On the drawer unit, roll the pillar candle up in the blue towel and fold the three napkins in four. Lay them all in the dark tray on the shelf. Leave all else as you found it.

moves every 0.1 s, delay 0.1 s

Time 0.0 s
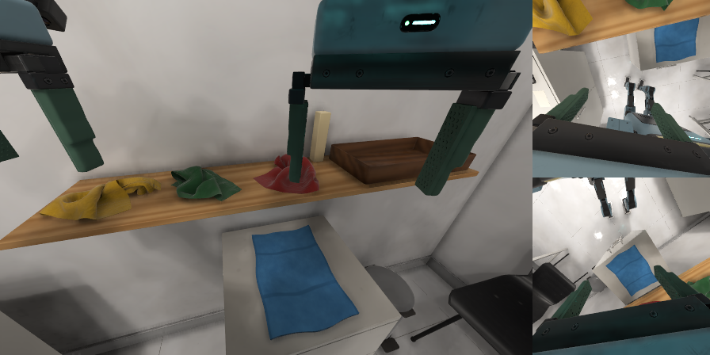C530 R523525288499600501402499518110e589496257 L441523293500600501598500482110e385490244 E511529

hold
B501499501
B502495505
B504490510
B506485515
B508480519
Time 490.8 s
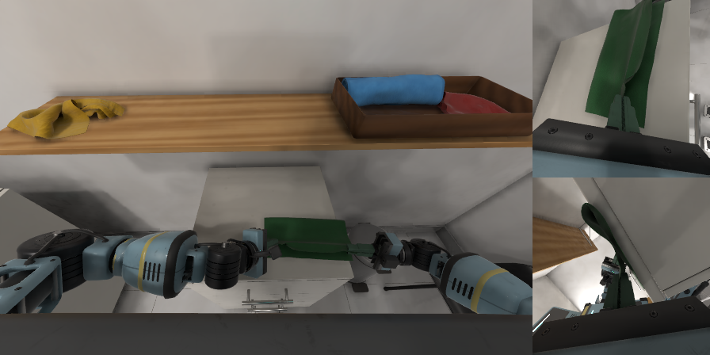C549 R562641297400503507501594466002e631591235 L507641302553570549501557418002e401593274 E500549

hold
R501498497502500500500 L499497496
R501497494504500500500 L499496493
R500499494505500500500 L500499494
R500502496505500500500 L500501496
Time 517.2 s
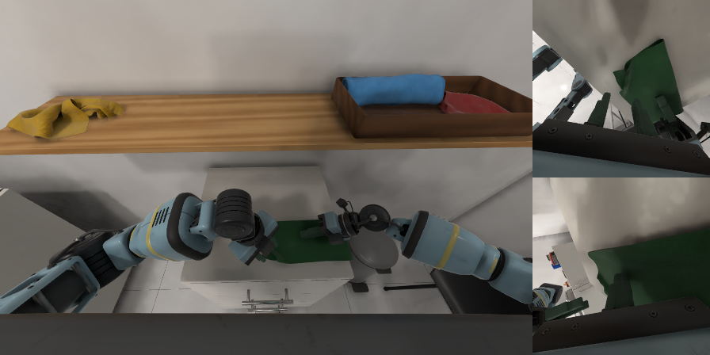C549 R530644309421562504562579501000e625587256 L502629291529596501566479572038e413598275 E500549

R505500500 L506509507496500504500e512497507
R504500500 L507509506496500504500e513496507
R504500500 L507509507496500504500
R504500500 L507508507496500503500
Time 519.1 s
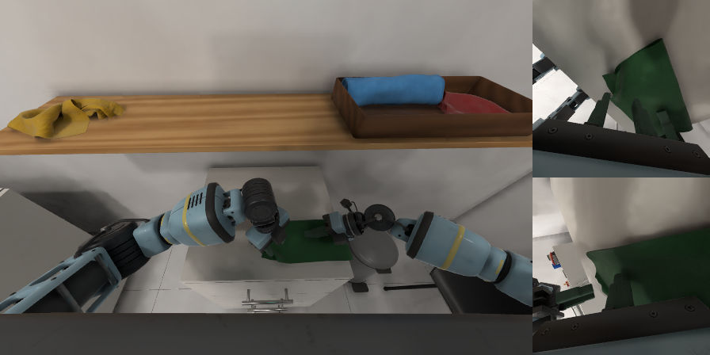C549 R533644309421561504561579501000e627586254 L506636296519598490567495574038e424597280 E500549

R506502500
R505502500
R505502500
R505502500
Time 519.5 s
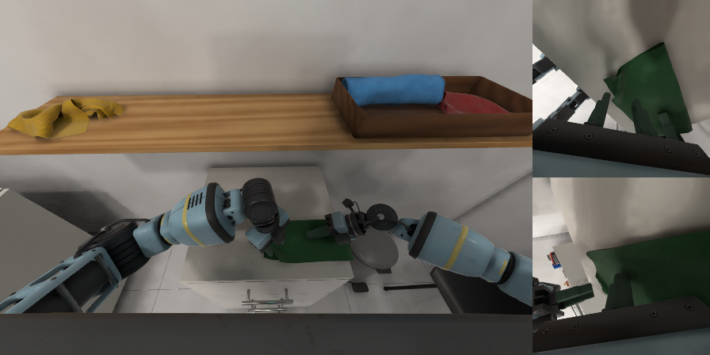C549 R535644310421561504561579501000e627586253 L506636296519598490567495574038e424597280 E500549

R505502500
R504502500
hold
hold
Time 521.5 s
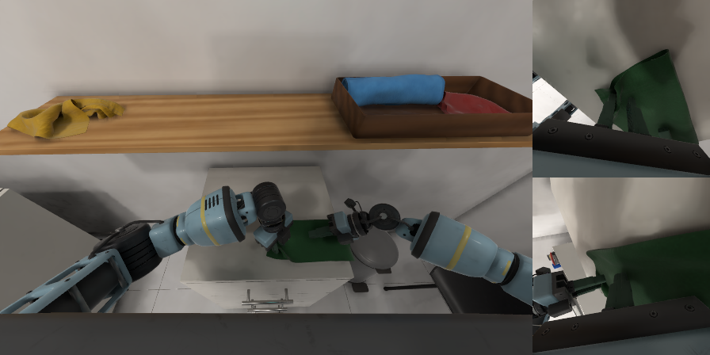C549 R536644310421561504561579501000e628585253 L509645300515598486568500574015e429598279 E500549

L503500503500500500495
L503500503
L503500503500500500497
L502500502
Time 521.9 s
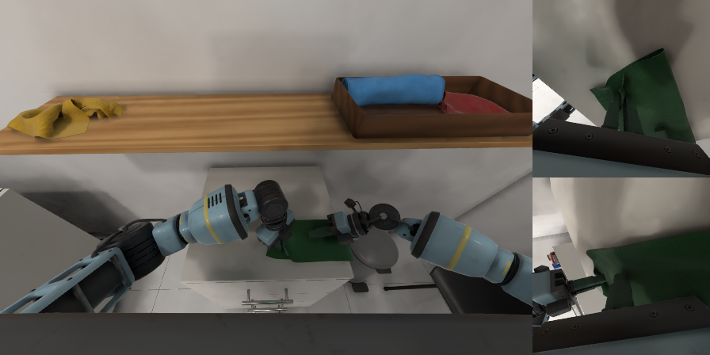C549 R536644310421561504561579501000e628585253 L511645301515598486568500574004e431598280 E500549

L501500501500500500497
hold
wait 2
L501497500500500501500
L501494501499500502504
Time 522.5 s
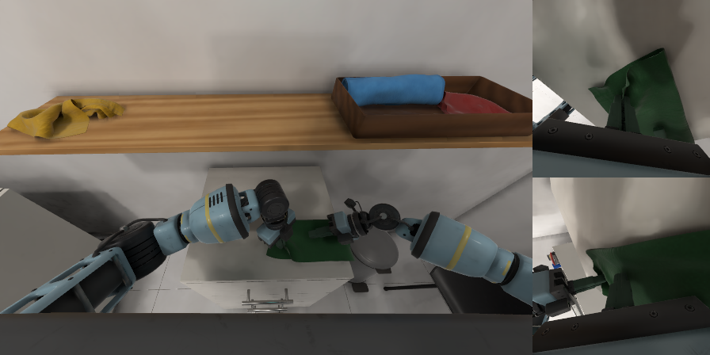C549 R536644310421561504561579501000e628585253 L511645301515598486568500574002e432598280 E500549

L501492501499500503500
L500492501499500503500
L501492501500500503500
L501492501500500503500
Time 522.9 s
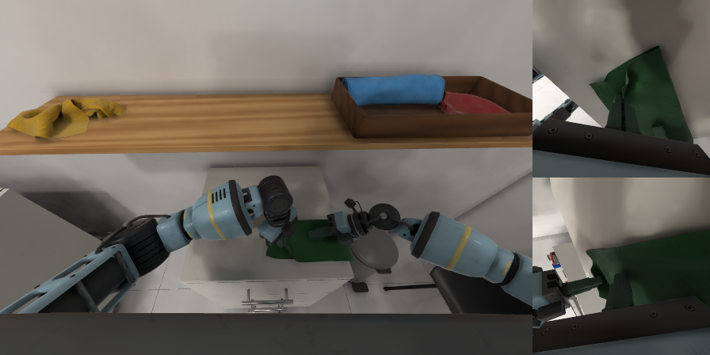C549 R536644310421561504561579501000e628585253 L511642301511598485568503574003e434596282 E500549

L501492500499500503500
L500492501499500504500
L500491501500500505500
L501491500500500505500
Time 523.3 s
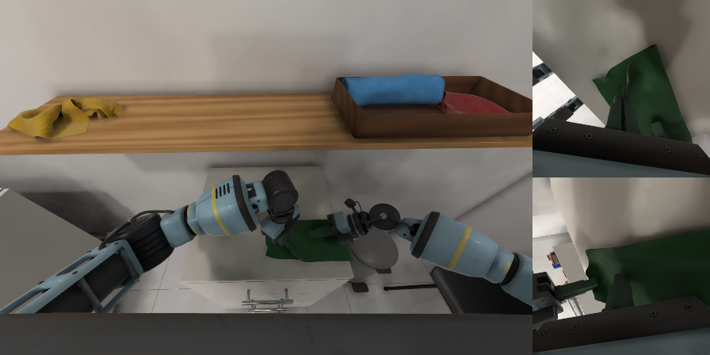C549 R536644310421561504561579501000e628585253 L511638302506599484567508574003e437593284 E500549

hold
hold
L500500500
hold
hold
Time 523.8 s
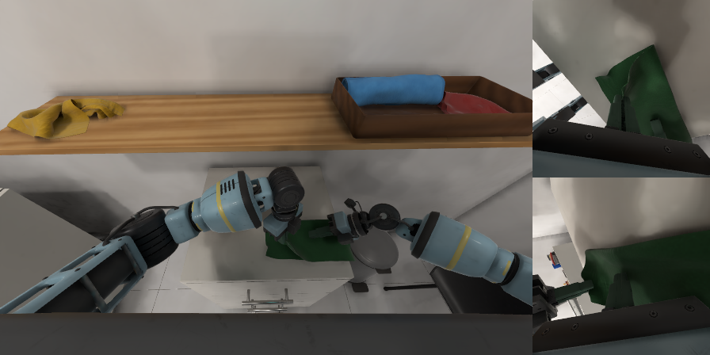C549 R536644310421561504561579501000e628585253 L512636302502599484567510574003e439592285 E500549

L500503501499500500500
L500505501497500500500
L501506500496500500500e502499502
L501506501497500500500
L501505502497500500500
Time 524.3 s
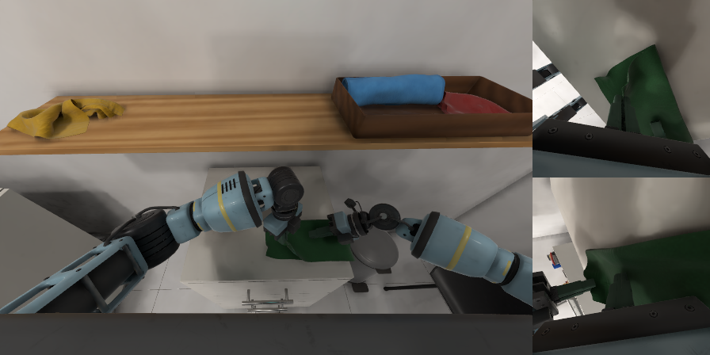C549 R536644310421561504561579501000e628585253 L512637302502598481567513573003e439592285 E500549

L502505502497500500500
L503505502497500501500
L503506503497499501500
L503505504
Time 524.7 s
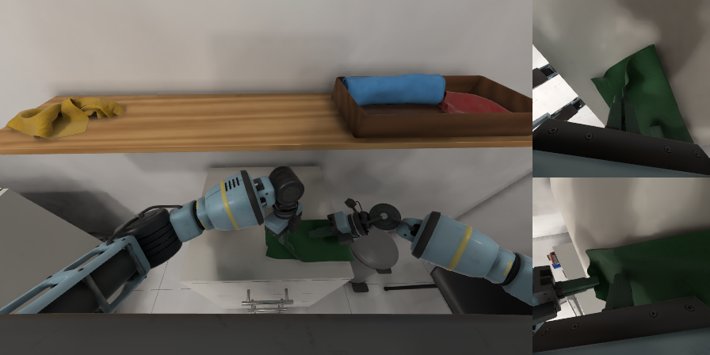C549 R536644309421561504561579501000e628585253 L513640303502597476567517573003e442592285 E500549

L503505503498500500500
L503504503
L503504504
L504504505
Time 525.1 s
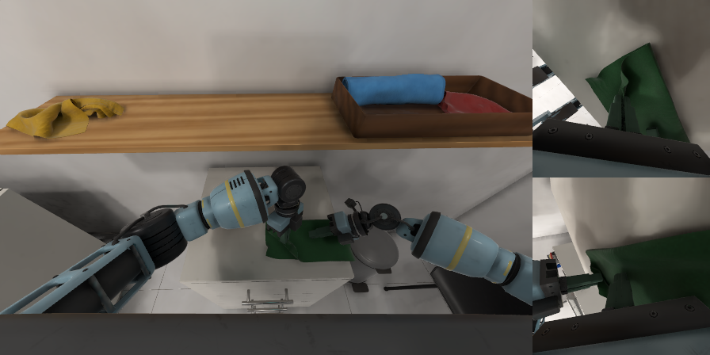C549 R536644309421561504561579501000e628585253 L514642304502596473566519572003e444592285 E500549

L504503504
L503502503
L501501501
hold
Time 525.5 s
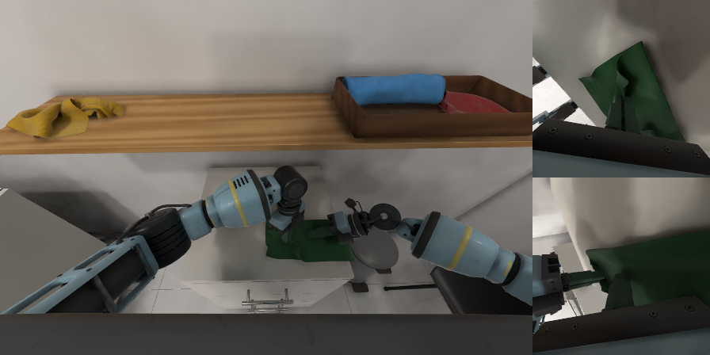C549 R536644309421561504561579501000e628585253 L515643306502596474566519572003e446591285 E500549

hold
L499500499500500499510
L498499498501500499511
L497499497502500498500
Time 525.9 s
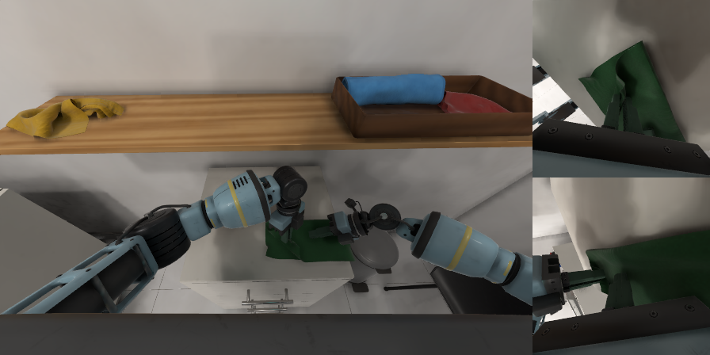C549 R536644309421561504561579501000e628585253 L515643305502597474567518572014e445591285 E500549

L497500497502500498507
L497500497502500498500
L497499498502500498507
L498499498502500498500
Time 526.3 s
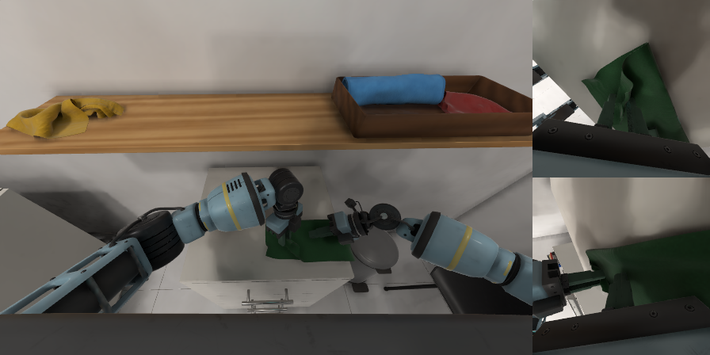C549 R536644309421561504561579501000e628585253 L514643304505597477567514573027e442593284 E500549

L498500498502500498500
hold
L499500499
hold
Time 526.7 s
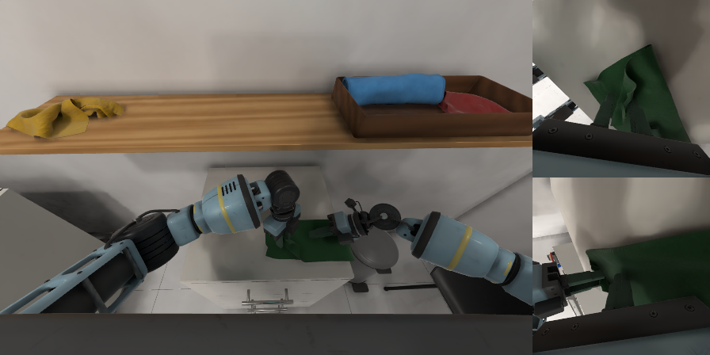C549 R536644309421561504561579501000e628585253 L513642303507598480567510573028e439594283 E500549

hold
hold
L501501501501500500497
L502501502501500499500
L502501502501500499497
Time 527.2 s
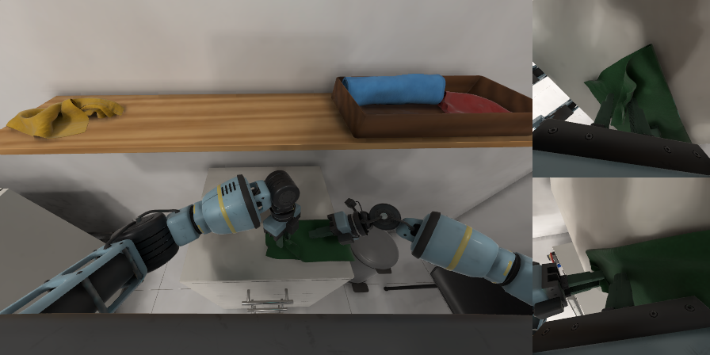C549 R536644309421561504561579501000e628585253 L513642303507598480567510573025e439594283 E500549

L502501502501500499500
L502501502502500499497
L502501502502500498500
R501503500 L501501501501500498497
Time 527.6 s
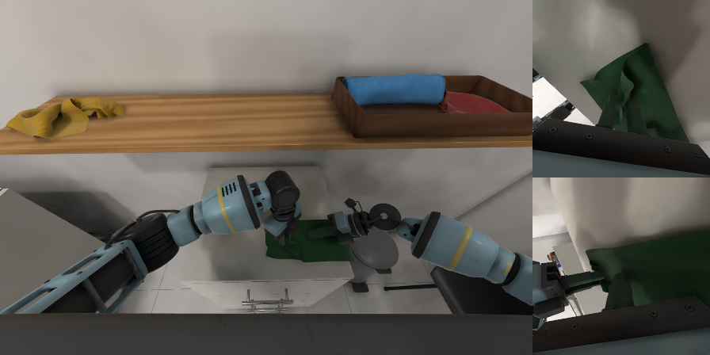C549 R536644309421561504561579501000e628585253 L514643304509598482567507573019e439594283 E500549

L501501502501500499500
L501501502501500499497
L502501502501500499500
L501500501501500499497
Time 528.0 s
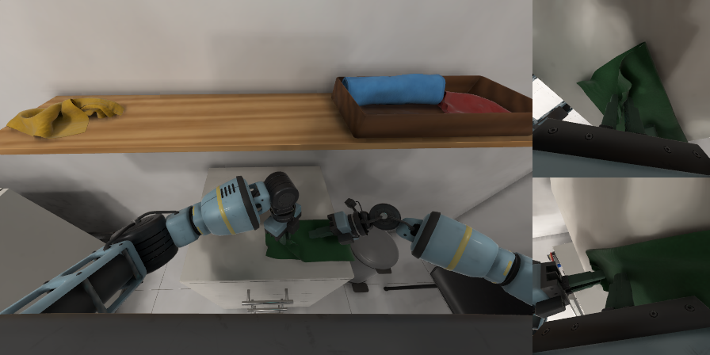C549 R536644310421561504561579501000e628585253 L514643305511598484568505574013e438595283 E500549

hold
L500500500500500500497
hold
L500500501500500500497
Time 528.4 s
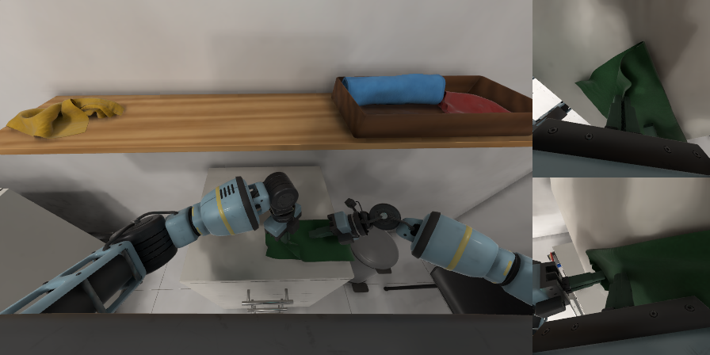C549 R536644309421561504561579501000e628585253 L515643305512598484568503574003e438595283 E500549

hold
hold
L500500500500500500509
hold
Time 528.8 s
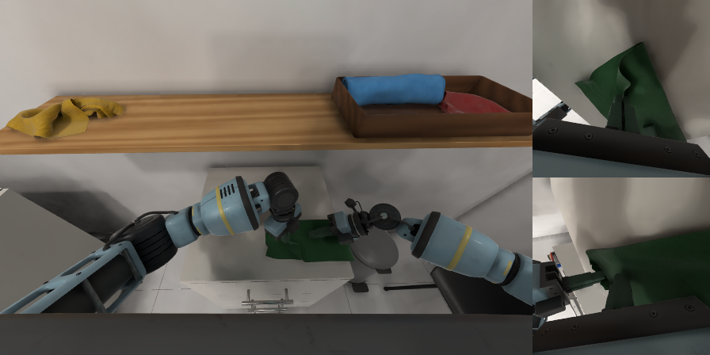C549 R536644309421561504561579501000e628585253 L515643305512598485568503574002e438595283 E500549

L498498498503500498500
L496496496506500495500
L495494495507499494500
L496494495506499493500
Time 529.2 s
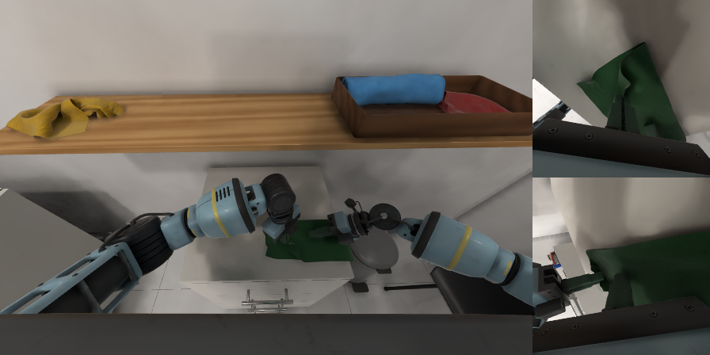C549 R536644309421561504561579501000e628585253 L514642304515598489568498574002e434596282 E500549

L496494496506500493500
L495494496507500494500
L495497493507500495500e481502494
L494500492507500495500
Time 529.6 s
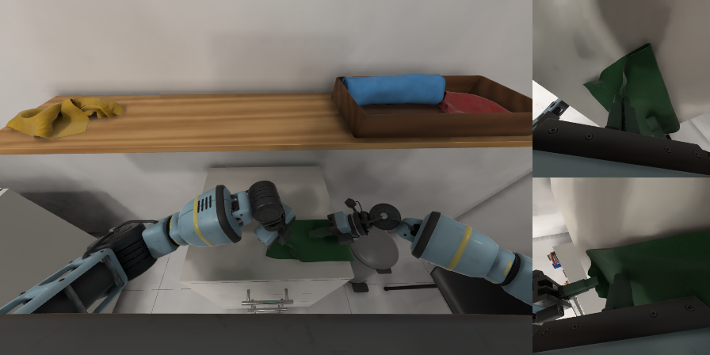C549 R536644309421561504561579501000e628585253 L512639302525597499566484573002e426598279 E500549

L493501492508500495500
L493502491508499495500
L493502491508499495500
L493502492508499496500
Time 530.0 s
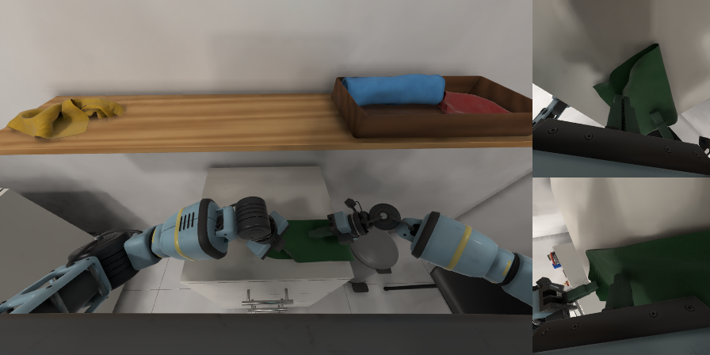C549 R536644310421561504561579501000e628585253 L509640299532594511564470571002e418600275 E500549

L493501494505500498500
L494500496503500499500
L494499498
L494500497501499499500
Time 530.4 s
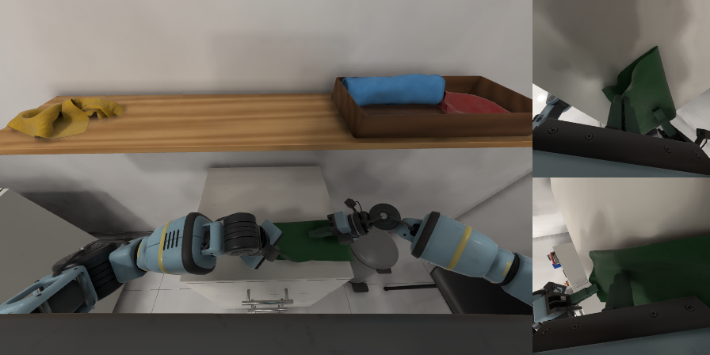C549 R536644310421561504561579501000e628585253 L506640296536591519562461568002e412602271 E500549

L493499497
L493499497501500500500
R502503500 L493500497502500500509
L492500497
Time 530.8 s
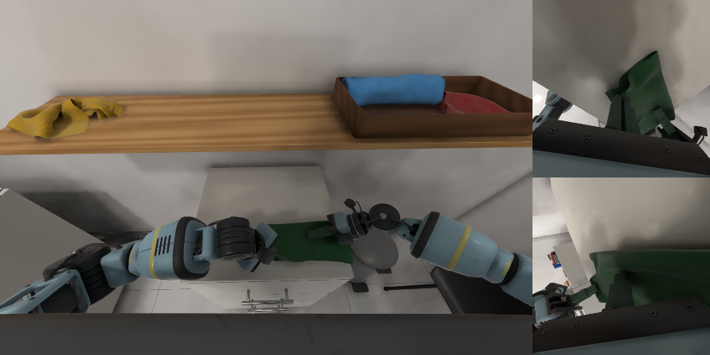C549 R536644309421561504561579501000e628585253 L504639294537590521561459567003e409603269 E500549

L492499496501500500509
L492499497501500500500
L493500497501499500500
L494499497501499500500
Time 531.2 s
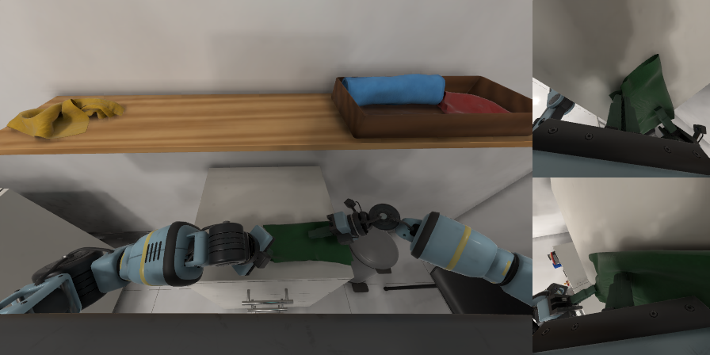C549 R536644309421561504561579501000e628585253 L501639293538590523561457567003e406603267 E500549

L494499497501500499497
L494500497501500499500
L494500497502500500500e492497498
L493499497
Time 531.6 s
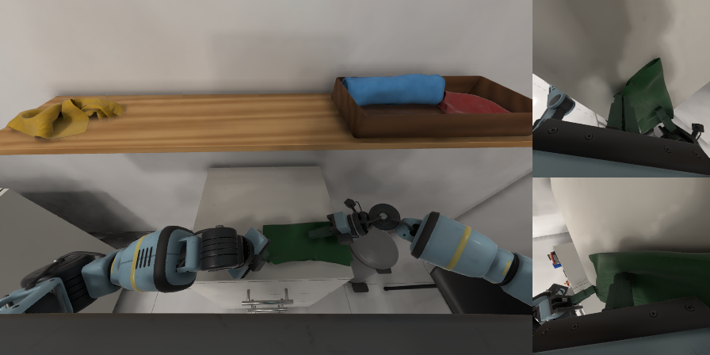C549 R536644309421561504561579501000e628585253 L499639292539589525560455566002e403603265 E500549

L492499497501500500500
L493499496501500499509
hold
L498500499
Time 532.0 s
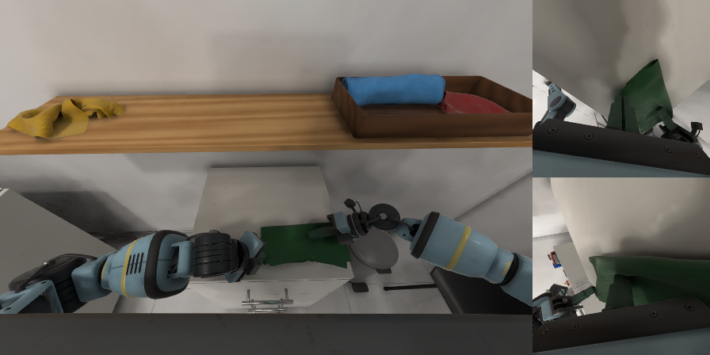C549 R536644309421561504561579501000e628585253 L496639290540588527559453565002e399602263 E500549

hold
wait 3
L502501501499500501500
L505502502498500502500
L507502503497500502500
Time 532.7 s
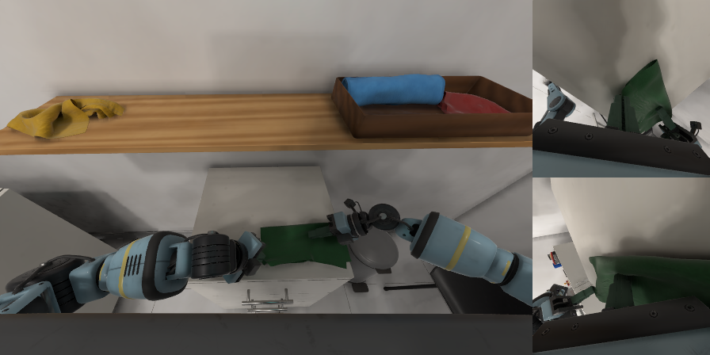C549 R536644309421561504561579501000e628585253 L496639291540588527559453565002e399602263 E500549

L507502504
L507501504498501501500
L507501503498501502500
L508502504498500502500
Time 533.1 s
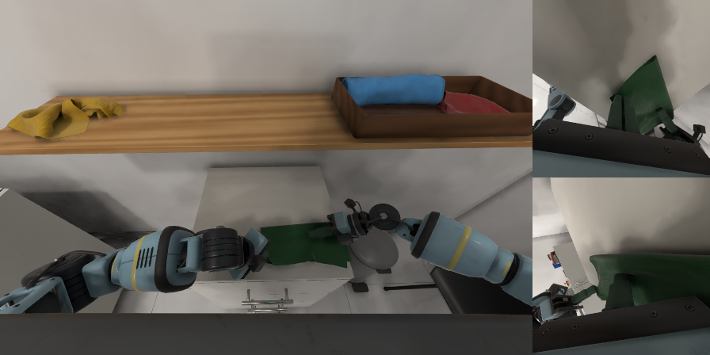C549 R536644309421561504561579501000e628585253 L499640292537590524561457567002e405602267 E500549

L507502503498500501500
L504501502
hold
hold
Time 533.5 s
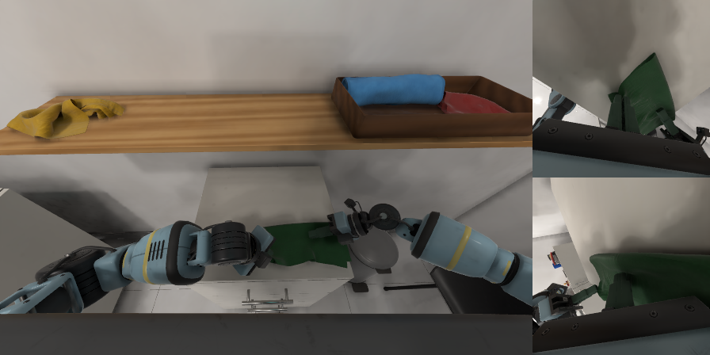C549 R536644309421561504561579501000e628585253 L502640293536591522562459567002e407603268 E500549

L500499500500500500510
L499498500500500500514
L499498499
L498498499500500500508
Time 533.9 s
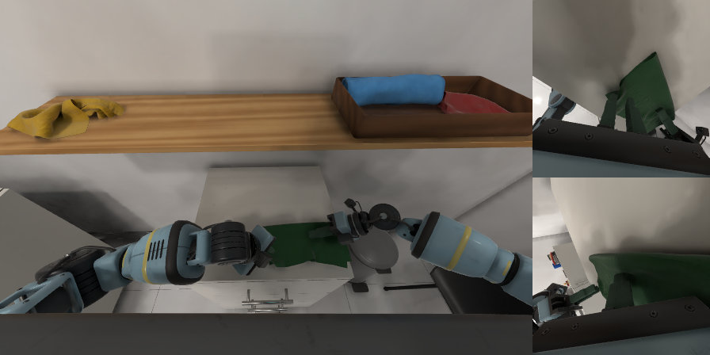C549 R536644310421561504561579501000e628585253 L502640293536591522562459567016e407603268 E500549

L498498499
L499498499
hold
L500498500
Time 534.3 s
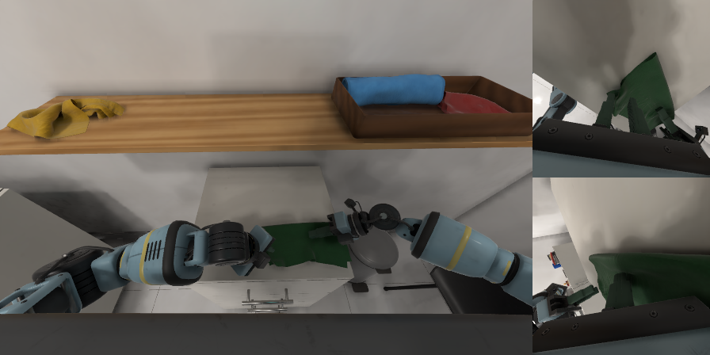C549 R536644310421561504561579501000e628585253 L501639292536591522562459567024e406602268 E500549

L501494501498500501500
L502489502497500503500
L504486502497500504500
L505487502496500503497e511492514
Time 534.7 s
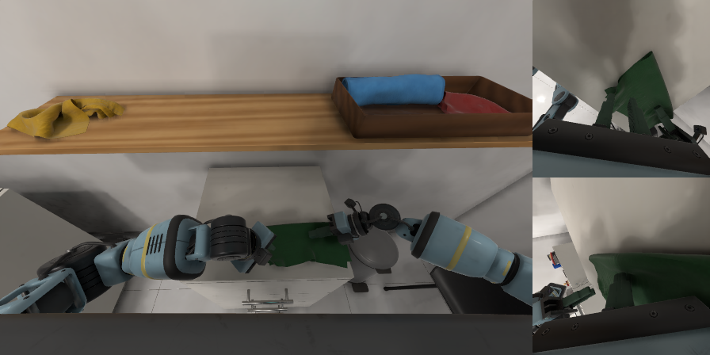C549 R536644310421561504561579501000e628585253 L502635293533592519563463569024e409601271 E500549

L508494505496500503500
L512501509496500504496
L516504510495500505500
L516504510495500504497
